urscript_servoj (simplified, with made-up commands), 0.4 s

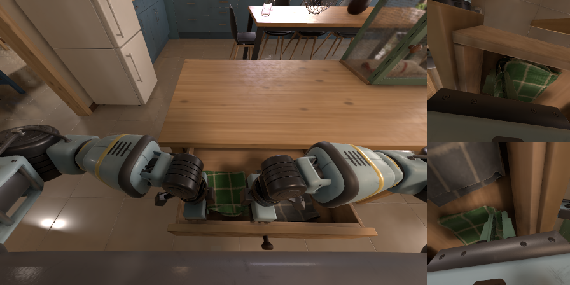R joints 104 40 -93 134 70 -78 5, 334 -100 715, -5 18 -98, -100 2 6, 15. L joints 109 25 -98 126 72 -77 11, 338 27 715, -5 -16 -98, 100 -2 -5, 15. Torso joints 298. Base. Head 0 52. Camera 222 0 1191, 62 0 -79, 0 -100 0
right: servoj([1.8184, 0.7056, -1.6307, 2.3310, 1.2277, -1.3680, 0.0893])
right: rq_move(220)
left: servoj([1.9021, 0.4403, -1.7023, 2.1915, 1.2562, -1.3419, 0.1850])
left: rq_move(219)
set_torso([0.298])
set_base([0.000, 0.000, 0.0000])
set_head([0.0014, 0.9068])

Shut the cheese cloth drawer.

right: servoj([1.8190, 0.7056, -1.6298, 2.3425, 1.2265, -1.3724, 0.1001])
right: rq_move(207)
left: servoj([1.9011, 0.4404, -1.6992, 2.1938, 1.2654, -1.3435, 0.1858])
left: rq_move(208)
